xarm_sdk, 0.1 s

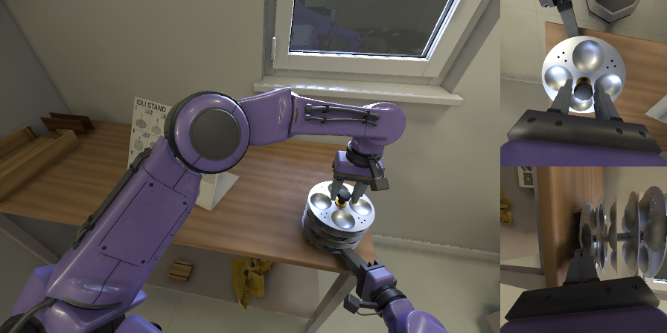R 492 -74 851, 72 61 -32, 24 21 95, 4. L 558 -16 994, 0 0 -100, -25 97 0, 41. Base. Head 27 41. Camera 125 37 1412, 67 34 -66, 45 -89 0
right.set_servo_cartesian([491.7, -73.8, 851.4, 108.6, 0.0, 130.3])
right.set_gripper_position(35)
left.set_servo_cartesian([558.5, -16.3, 993.8, 179.9, -0.2, -165.4])
left.set_gripper_position(374)
base.move(0.0, 0.0, 0.0)
head.move(26.9, 41.4)

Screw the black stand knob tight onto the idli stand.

right.set_servo_cartesian([491.9, -73.8, 850.9, 109.0, 0.1, 130.2])
right.set_gripper_position(2)
left.set_servo_cartesian([558.6, -16.4, 993.7, 179.9, -0.2, -130.4])
